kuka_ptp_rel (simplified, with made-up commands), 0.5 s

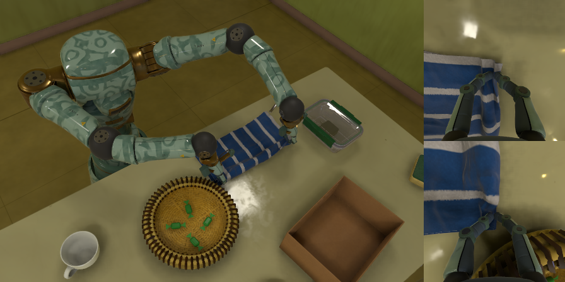R joints 94 -20 -80 49 76 -78 57, 453 219 16, 17 27 -95, 97 15 21, 0, tips 0 -6 98, 0 4 99. L joints -33 123 14 75 -69 69 8, 410 474 18, -3 20 -98, 99 16 0, 0, tips 0 5 98, 0 -6 98. Torso joints 261. Camera 889 -52 902, -52 28 -81, 43 90 4

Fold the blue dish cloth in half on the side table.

R: PTP_REL {A1 -0.08, A2 0.36, A3 -0.05, A4 0.87, A5 -0.09, A6 -0.10, A7 0.50}
L: PTP_REL {A1 -0.33, A2 0.13, A3 0.15, A4 -0.25, A5 0.15, A6 -0.07, A7 -0.09}
L: SET_thumb({thumb_x 0.0, thumb_y 8.0, thumb_z 4.0})
L: SET_index({index_x 0.0, index_y -9.5, index_z 6.6})
